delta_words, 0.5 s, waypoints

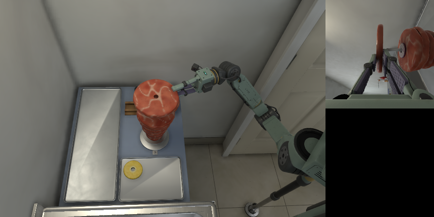R 83 766 581, -90 -3 -44, -3 100 -1, 15. Base. Camera 1089, 4 84 54, 100 -4 0

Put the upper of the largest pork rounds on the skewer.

R down 51 tipleft 1 close 5 B500500500
